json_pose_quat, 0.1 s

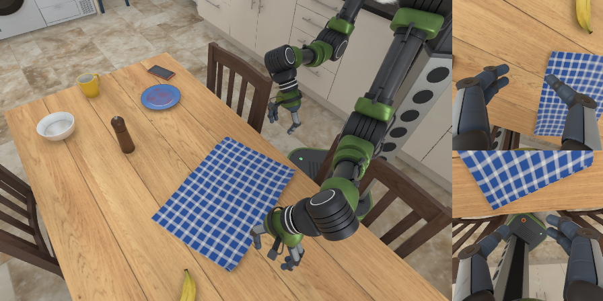R 366 262 922, 4 3 -100, 72 -70 0, 61, tips 0 -39 145, 12 38 147, -12 39 147. L 387 739 942, 8 16 -98, 91 -41 1, 60, tips 0 39 145, 12 -38 147, -12 -39 147. Camera 468 1002 1640, 9 -63 -77, -99 -14 0
{"right": {"position": [0.366, 0.262, 0.922], "rotation": [0.008, -0.920, -0.390, -0.025], "gripper": 0.061, "thumb": [0.000, -0.039, 0.145], "index": [0.012, 0.038, 0.147], "middle": [-0.012, 0.039, 0.147]}, "left": {"position": [0.387, 0.739, 0.942], "rotation": [0.044, -0.836, -0.541, -0.076], "gripper": 0.060, "thumb": [0.000, 0.039, 0.145], "index": [0.012, -0.038, 0.147], "middle": [-0.012, -0.039, 0.147]}}

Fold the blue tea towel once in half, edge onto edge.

{"right": {"position": [0.371, 0.257, 0.927], "rotation": [0.008, -0.923, -0.384, -0.026], "gripper": 0.060, "thumb": [0.000, -0.040, 0.145], "middle": [-0.012, 0.039, 0.146]}, "left": {"position": [0.383, 0.740, 0.948], "rotation": [0.048, -0.835, -0.544, -0.070], "gripper": 0.061, "thumb": [0.000, 0.040, 0.145], "index": [0.012, -0.038, 0.146]}}
